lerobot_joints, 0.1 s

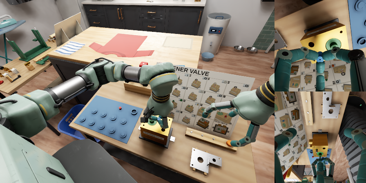R joints 101 41 -95 92 -99 100 32, 516 -177 243, -8 26 -96, -97 20 14, 110, tips 0 -63 147, 55 31 147, -55 31 147. L joints 76 16 -73 107 -150 135 155, 436 25 161, 0 0 -100, -47 88 0, 10, tips 0 13 131, 12 -7 132, -11 -6 131. Torso joints 447. Base. Camera 178 -125 651, 49 49 -72, 64 -76 -8
{"right_j1.pos": 100.7, "right_j2.pos": 41.1, "right_j3.pos": -95.1, "right_j4.pos": 92.1, "right_j5.pos": -99.2, "right_j6.pos": 99.6, "right_j7.pos": 32.1, "right_grip.pos": 77, "right_thumb_x.pos": 0.0, "right_thumb_y.pos": -62.7, "right_thumb_z.pos": 146.7, "right_index_x.pos": 54.6, "right_index_y.pos": 31.4, "right_index_z.pos": 146.6, "right_middle_x.pos": -54.6, "right_middle_y.pos": 31.4, "right_middle_z.pos": 146.6, "left_j1.pos": 75.5, "left_j2.pos": 16.4, "left_j3.pos": -72.8, "left_j4.pos": 107.4, "left_j5.pos": -150.4, "left_j6.pos": 135.1, "left_j7.pos": 155.2, "left_grip.pos": 7, "left_thumb_x.pos": 0.0, "left_thumb_y.pos": 12.7, "left_thumb_z.pos": 131.4, "left_index_x.pos": 11.5, "left_index_y.pos": -6.6, "left_index_z.pos": 131.7, "left_middle_x.pos": -11.4, "left_middle_y.pos": -6.2, "left_middle_z.pos": 131.3, "t1.pos": 446.9, "forward.pos": 0.0, "left.pos": 0.0, "turn_left.pos": 0.0}

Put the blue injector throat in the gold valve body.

{"right_j1.pos": 100.7, "right_j2.pos": 41.1, "right_j3.pos": -95.1, "right_j4.pos": 92.2, "right_j5.pos": -99.2, "right_j6.pos": 99.6, "right_j7.pos": 32.2, "right_grip.pos": 77, "right_thumb_x.pos": 0.0, "right_thumb_y.pos": -62.7, "right_thumb_z.pos": 146.7, "right_index_x.pos": 54.8, "right_index_y.pos": 31.3, "right_index_z.pos": 146.5, "right_middle_x.pos": -54.8, "right_middle_y.pos": 31.3, "right_middle_z.pos": 146.5, "left_j1.pos": 73.2, "left_j2.pos": 12.9, "left_j3.pos": -74.1, "left_j4.pos": 104.7, "left_j5.pos": -152.4, "left_j6.pos": 132.8, "left_j7.pos": 156.2, "left_grip.pos": 0, "left_thumb_x.pos": 0.0, "left_thumb_y.pos": 9.0, "left_thumb_z.pos": 129.1, "left_index_x.pos": 5.5, "left_index_y.pos": -3.1, "left_index_z.pos": 127.5, "left_middle_x.pos": -5.4, "left_middle_y.pos": -2.8, "left_middle_z.pos": 127.3, "t1.pos": 446.9, "forward.pos": -0.1, "left.pos": -0.1, "turn_left.pos": 0.0}
